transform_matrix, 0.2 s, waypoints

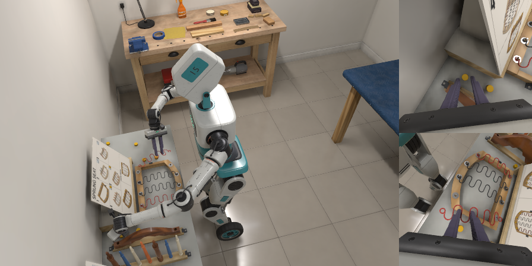R 368 -67 102, 5 43 -90, 92 33 20, 28. L 631 387 63, 22 -31 -93, -80 -60 1, 32. Base. Camera 282 1168 1568, -10 -67 -74, -98 20 -6
right matrix: -0.381 0.924 0.046 0.368 0.844 0.327 0.425 -0.067 0.378 0.201 -0.904 0.102; gripper: 0.028
left matrix: 0.560 -0.799 0.218 0.631 -0.737 -0.601 -0.307 0.387 0.377 0.011 -0.926 0.063; gripper: 0.032
base: 0.000 0.000 0.000

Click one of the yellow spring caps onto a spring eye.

right matrix: -0.246 0.962 0.118 0.374 0.891 0.177 0.418 -0.040 0.382 0.208 -0.901 0.101; gripper: 0.015
left matrix: 0.559 -0.799 0.221 0.631 -0.739 -0.601 -0.303 0.386 0.375 0.006 -0.927 0.063
